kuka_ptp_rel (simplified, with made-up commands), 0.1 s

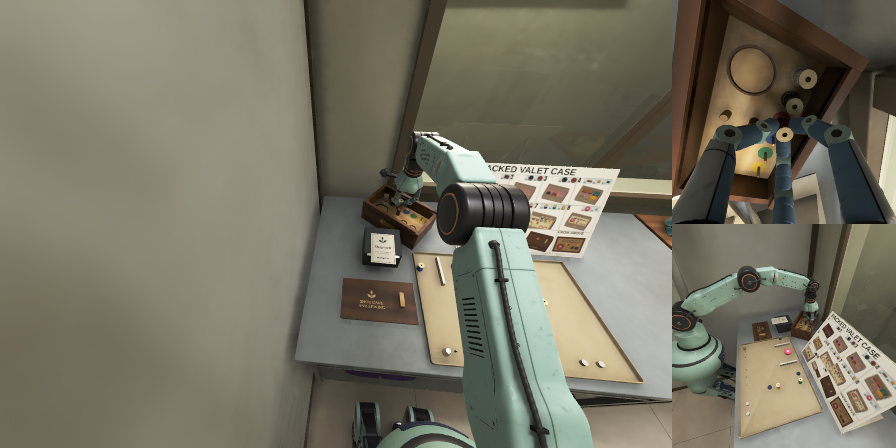R joints -2 54 45 0 64 46, 698 25 86, 14 1 -99, 71 -70 9, 14, tips 0 -15 146, 14 7 146, -13 7 146. Torso joints 268. Base. Camera 51 217 665, 66 6 -75, 9 -100 0

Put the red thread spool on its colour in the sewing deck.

PTP_REL {A1 0.01, A2 0.11, A3 0.22, A4 0.00, A5 -0.34, A6 -0.01}
GRIP(0.1)
